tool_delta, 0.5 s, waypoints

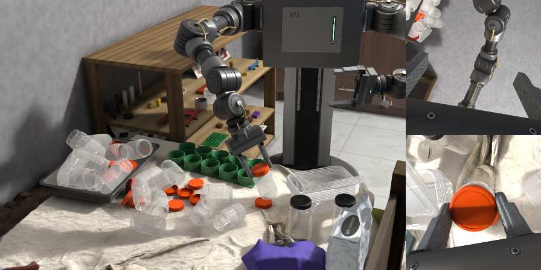R 133 756 1307, 40 88 -26, -89 31 -33, 55. L 383 575 1474, -100 0 -6, 1 -97 -24, 110. Base. Camera 923, -2 44 90, 100 5 0

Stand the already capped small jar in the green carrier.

R456461452554525462491 L500500500 B500500500
